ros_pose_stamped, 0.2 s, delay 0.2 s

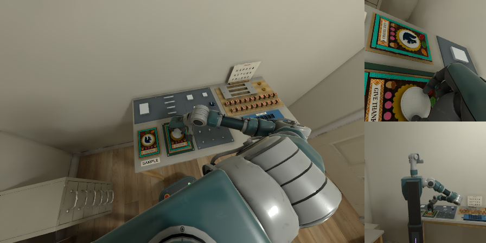R 384 -144 33, 0 1 -100, 71 71 1, 27, tips 15 17 124, 15 74 125, 6 45 62, -10 42 56, -22 42 51. Base. Head -28 60. Camera 110 -35 666, 44 -23 -87, -46 -89 0
pose: {position: {x: 0.3837, y: -0.1437, z: 0.0330}, orientation: {x: 0.383, y: 0.924, z: 0.003, w: 0.001}}
gripper: {position: 0.0273}
thumb: {thumb_x: 0.0152, thumb_y: 0.0170, thumb_z: 0.1241}
index: {index_x: 0.0149, index_y: 0.0736, index_z: 0.1251}
middle: {middle_x: 0.0064, middle_y: 0.0449, middle_z: 0.0624}
ring: {ring_x: -0.0104, ring_y: 0.0421, ring_z: 0.0563}
little: {little_x: -0.0219, little_y: 0.0420, little_z: 0.0510}
base: {forward: 0.0000, left: 0.0000, turn_left: 0.000}
head: {pan: -0.482, tilt: 1.055}

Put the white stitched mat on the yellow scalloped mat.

pose: {position: {x: 0.3825, y: -0.1417, z: 0.0227}, orientation: {x: 0.383, y: 0.924, z: 0.004, w: 0.000}}
gripper: {position: 0.0121}
thumb: {thumb_x: 0.0159, thumb_y: 0.0246, thumb_z: 0.1230}
index: {index_x: 0.0159, index_y: 0.0646, index_z: 0.1235}
middle: {middle_x: 0.0064, middle_y: 0.0449, middle_z: 0.0623}
ring: {ring_x: -0.0106, ring_y: 0.0424, ring_z: 0.0560}
little: {little_x: -0.0213, little_y: 0.0412, little_z: 0.0515}
base: {forward: 0.0000, left: -0.0001, turn_left: 0.000}
